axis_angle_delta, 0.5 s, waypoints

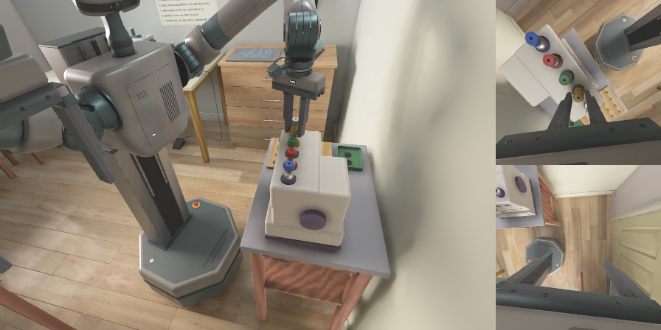R 405 -447 472, 0 0 -100, 0 -100 0, 128. L 548 77 298, 0 0 -100, -97 26 0, 32. Base. Camera 710 -507 693, -37 66 -66, 90 43 -7

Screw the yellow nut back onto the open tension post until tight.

right position: 0.0 -0.1 0.0; rotation: -0.99 0.14 0.05 0.4
left position: -0.1 0.0 0.1; rotation: 0.00 0.00 -1.00 47.0; gripper: 1.6
base: 0.0 0.0 0.0
